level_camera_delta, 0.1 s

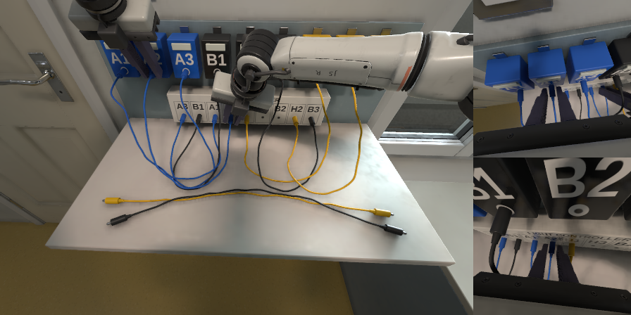R -14 346 478, -19 84 51, 97 25 -4, 22. L -205 215 488, 2 86 50, 100 0 -4, 22. Base. Camera 407, 0 73 69, 100 0 0

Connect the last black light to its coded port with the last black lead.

R501496497 L500498497500500500505 B500500500
